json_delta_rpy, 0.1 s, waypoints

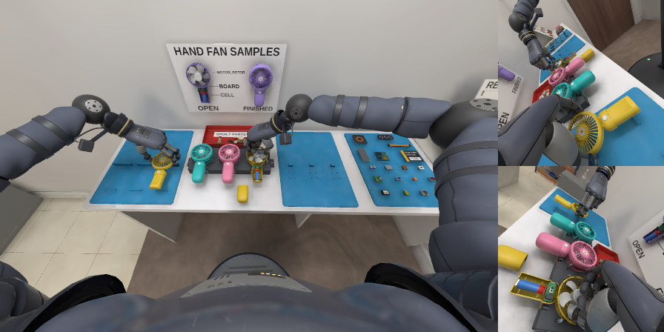R 505 -45 56, -5 1 -100, 30 95 -1, 0, tips 18 37 104, 19 57 105, 7 43 72, -10 40 64, -21 39 58. L 483 287 62, 1 0 -100, 4 100 0, 70, tips 14 -4 124, 23 -90 125, 6 -90 126, -10 -43 56, -22 -42 51. Base. Head -2 55. Camera 122 -2 525, 57 -2 -82, -4 -100 0

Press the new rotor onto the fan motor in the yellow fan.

{"right": {"position": {"x": -0.7, "y": -1.7, "z": -1.7}, "rotation": {"roll": 0.2, "pitch": 0.1, "yaw": 0.0}, "grip": 0.14, "thumb": {"thumb_x": -0.4, "thumb_y": -10.9, "thumb_z": 2.4}, "index": {"index_x": -2.4, "index_y": 12.5, "index_z": 3.8}, "middle": {"middle_x": 0.0, "middle_y": 0.0, "middle_z": 2.6}, "ring": {"ring_x": 0.0, "ring_y": 0.1, "ring_z": 0.3}, "little": {"little_x": 0.1, "little_y": 0.0, "little_z": 1.1}}, "left": {"position": {"x": 0.8, "y": -8.4, "z": 24.0}, "rotation": {"roll": 0.0, "pitch": 0.1, "yaw": -0.5}, "grip": 0.58, "thumb": {"thumb_x": 2.9, "thumb_y": -36.6, "thumb_z": -5.3}, "index": {"index_x": -1.7, "index_y": 17.0, "index_z": -0.8}, "middle": {"middle_x": 0.1, "middle_y": 18.7, "middle_z": -2.5}, "ring": {"ring_x": -0.2, "ring_y": -0.3, "ring_z": -0.2}, "little": {"little_x": 0.4, "little_y": 0.0, "little_z": 0.0}}, "base": {"forward": 0.5, "left": 0.0, "turn_left": -0.1}, "head": {"pan": 0.1, "tilt": -0.1}}
